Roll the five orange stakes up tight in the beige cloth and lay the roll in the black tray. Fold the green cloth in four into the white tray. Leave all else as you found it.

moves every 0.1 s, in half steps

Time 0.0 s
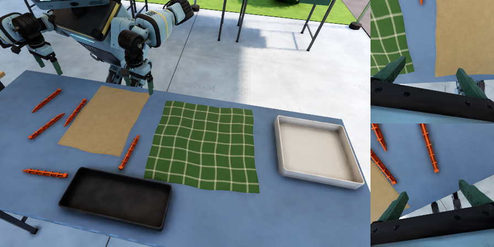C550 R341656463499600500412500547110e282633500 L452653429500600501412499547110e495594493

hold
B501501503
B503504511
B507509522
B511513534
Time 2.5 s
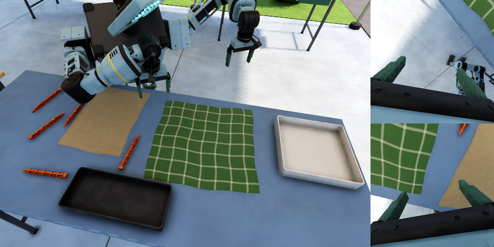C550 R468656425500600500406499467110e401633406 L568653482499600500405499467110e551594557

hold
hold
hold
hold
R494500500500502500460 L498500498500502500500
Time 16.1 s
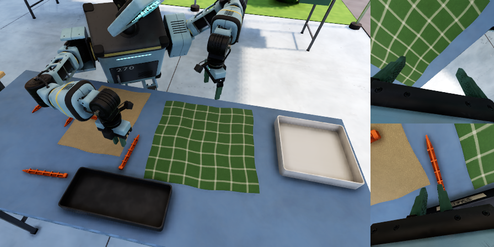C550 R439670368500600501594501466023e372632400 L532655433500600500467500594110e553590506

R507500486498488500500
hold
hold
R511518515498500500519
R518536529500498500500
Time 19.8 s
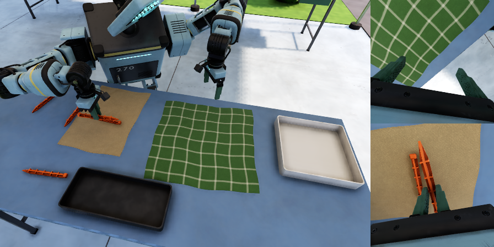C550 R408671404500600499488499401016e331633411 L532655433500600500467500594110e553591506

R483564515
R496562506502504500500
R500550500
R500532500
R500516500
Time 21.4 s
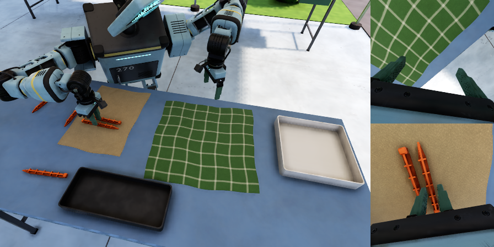C550 R404681405500600499477500403023e327637413 L532655433500600500467500594110e553591506

R437438420502498500500
R419468394500494500500
R408492382500492500500
R406500377500490502500
R406500377500490502500e494496504
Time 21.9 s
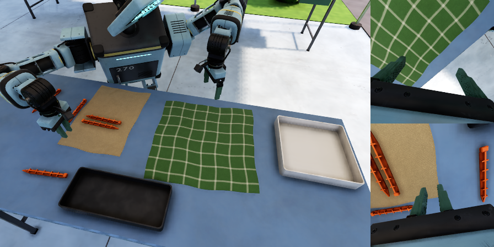C550 R382670376500600501482501402023e319635418 L532655433500600500467500594110e553590506

R410500382498492500500
R421500397498494500500
R441504422498494502500
R465502452
R485502479
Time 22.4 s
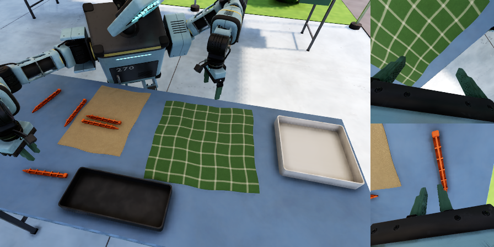C550 R363670353501600501488501401023e323634416 L532655433500600500467500594110e553590506

hold
hold
hold
hold
R513516483500498500519
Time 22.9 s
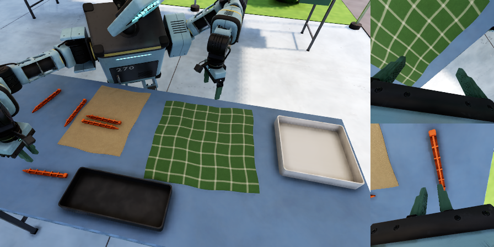C550 R363671352500600500488500401023e323634415 L532655433500600500467500594110e553590506

R524532468
R524546468
R518548477
R509544489
R502538496
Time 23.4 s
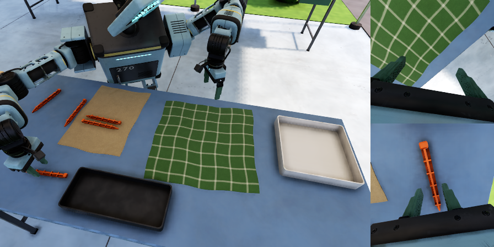C550 R368682346500600500489500401042e329638411 L532655433500600500467500594110e553590505

R500534500
R500530500
R500518500
hold
R500500500
hold
R500500500500500500468
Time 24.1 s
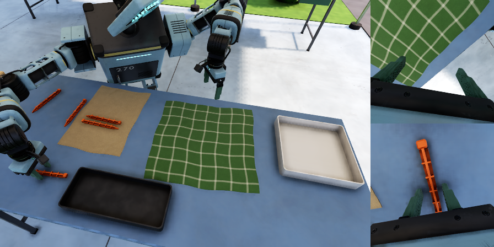C550 R368688346500600500489500401042e328641412 L532655433500600500467500594110e553590506

R500502500
hold
hold
hold
hold
R500496500
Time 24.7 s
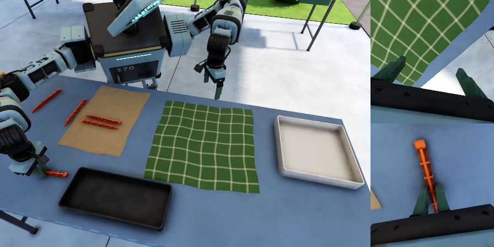C550 R368688346500600500489500401016e328641412 L532655433500600500467500594110e553590506

R500476500e502484498
R500454500e502474500
R504442506
R511440519
R528450554
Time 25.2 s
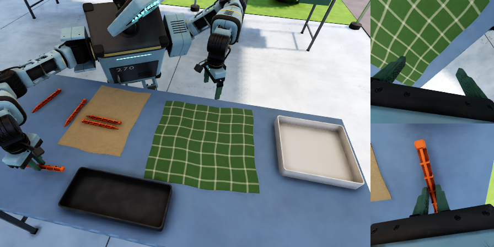C550 R369676347500600500489500401016e328636412 L532655433500600500467500594110e553590506

R548462591500502500500
R560478618500504500500
R567492631502506500500e471496520
R571498633504508500500e485494511
R571498633504508500500e498494502
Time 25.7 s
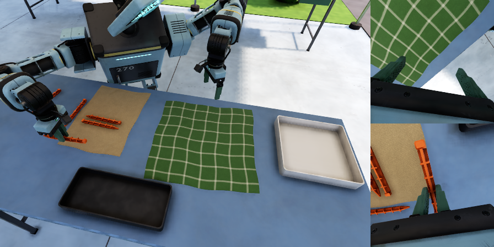C550 R383671374500600499485499401016e321634417 L532655433500600500467500594110e553591506

R571500635502506498500e508494495
R573500635502506498500e521490487
R573498635502508498500
R570502629502508500500
R553528602
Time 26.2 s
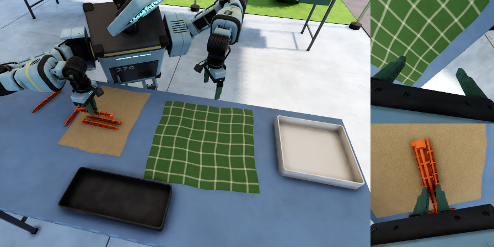C550 R402670410500600499478499402016e328631412 L532655433500600500467500594110e553590505

R538554569502504498500
R520566535
R507564513e502528496
R500548502e498516502
R500532500e498510502
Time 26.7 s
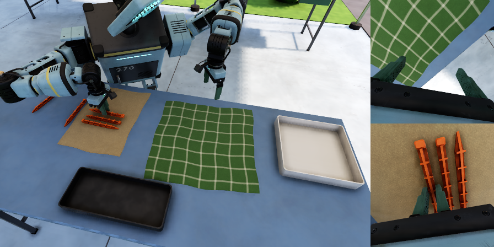C550 R408685423500600500476500403016e332637409 L532655433500600500467500594110e553590505

R500516500e502510500
Re500504500
hold
hold
R500502500500500500510
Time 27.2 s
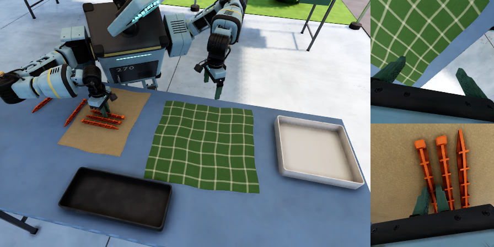C550 R408687423500600500476500403016e332638409 L532655433500600500467500594110e553590506

R500500500500500500506
hold
hold
R500496498
R500480496
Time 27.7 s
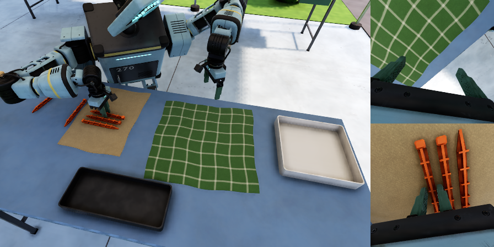C550 R408687423500600500476500403022e332638409 L532655433500600500467500594110e553590506

R499464492
R495470480
R492486469
R493496478
hold
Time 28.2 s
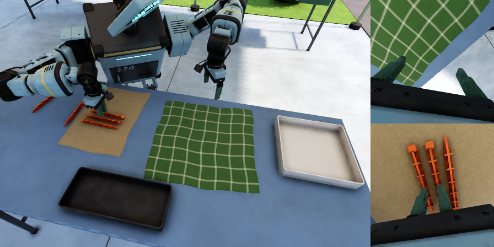C550 R407681418500600500476500403022e331636410 L532655433500600500467500594110e553590506

hold
R500500500
R500500498500500500540
R497500488500500500540
R495500480500500500540
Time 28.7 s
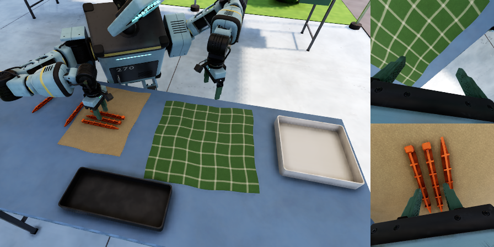C550 R407681416500600500476500403053e330636411 L532655433500600500467500594110e553590506

R495500486500500500540
R498500494500500500540
R500500500500500500528
hold
R500510500
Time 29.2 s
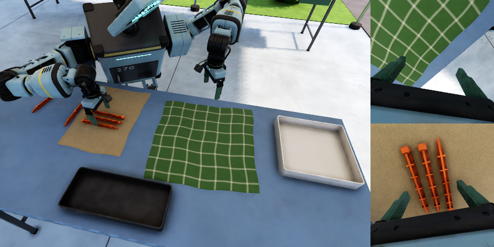C550 R406682414501600500476500403102e330636411 L532655433500600500467500594110e553590506

R500522500
R500526500
R500522500
R500514500
hold
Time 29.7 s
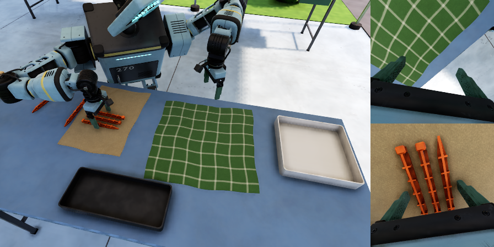C550 R406687414500600500476500403102e329639411 L532655433500600500467500594110e553590506

hold
hold
R500502500500500500460
R500502500500500500460
R500502500500500500460
R500502500500500500469
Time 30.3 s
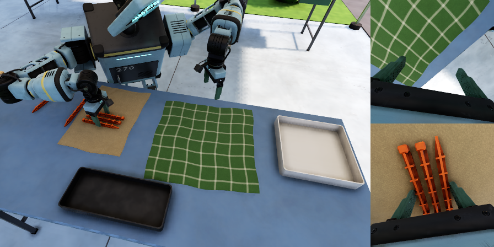C550 R406687414500600500476500403065e329639411 L532655433500600500467500594110e553590506

hold
R500500500
hold
hold
R500500500500500500506
hold
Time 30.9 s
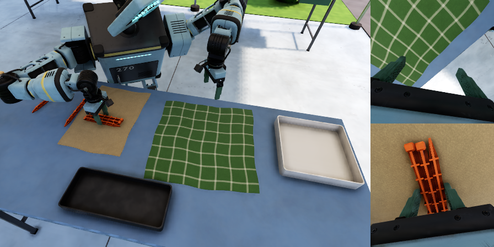C550 R406687414500600500476500403050e329639411 L532655433500600500467500594110e553590506

hold
hold
R502486500
R502464500
R511440493e512464495
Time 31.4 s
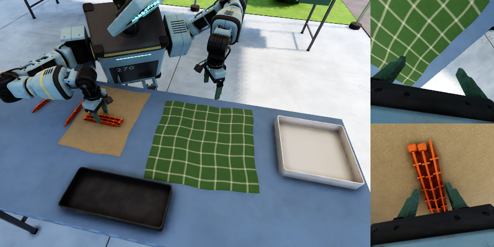C550 R407682414500600500476500403055e330638411 L532655433500600500467500594110e553590506

R525424484500502500500
R536432476500520502500
R542464473502550500500
R546488469500572500500
R550498467500578500500
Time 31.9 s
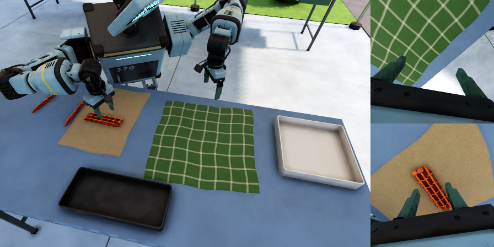C550 R417671407500600500440500420055e340630407 L532655433500600500467500594110e553590505

R552498467500576500500e549484485
R550498467500572500500
R542498473500560500500
R531500480500544498500
R519500487498528498500
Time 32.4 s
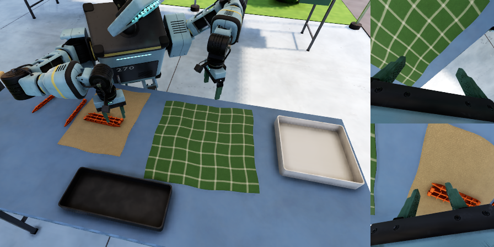C550 R429670400500600500407500463055e352627403 L532655433500600500467500594110e553590506

hold
R502500498500502500500
R500500500
hold
B499501497
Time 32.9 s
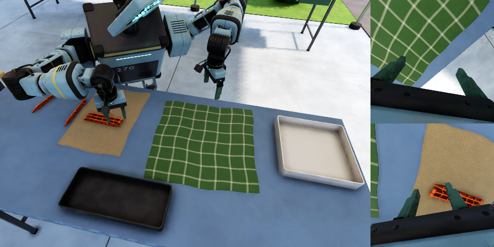C550 R429670400500600500406500465055e353627403 L532655433500600500467500594110e553590506

B498502487
B496504474
B493507460
B491509449
B489511439
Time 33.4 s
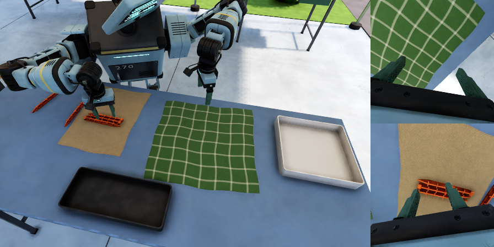C550 R415670404500600500402500478055e341627415 L521655423500600500480500598110e552590494

B488512432
B488513427
B488514426
B488513427
B488512430
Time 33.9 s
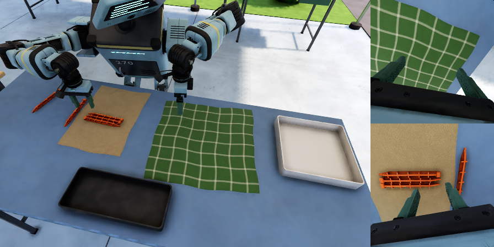C550 R388670419500600500400500505055e321627449 L495655409500600500507500600110e545590469

B489511437
B491510446
B493508456
B495506469
B497503483
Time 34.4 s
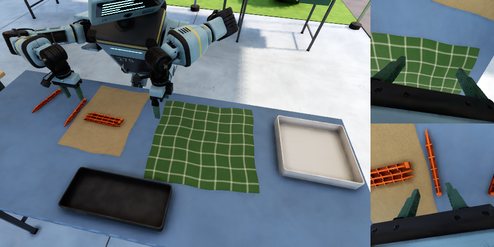C550 R374670432500600500402500522055e312627476 L478655404500600500524500597110e536590453

hold
hold
hold
hold
hold
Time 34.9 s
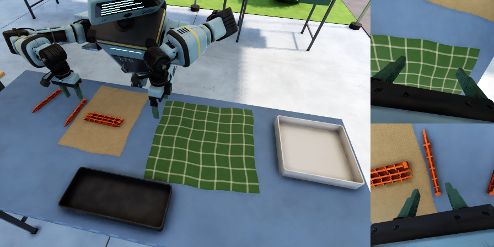C550 R374670432500600500403500522055e312627477 L478655404500600500524500597110e536590452

R493524485500500500486
R486550471
R484562471500498500500
R487558479
R495550490
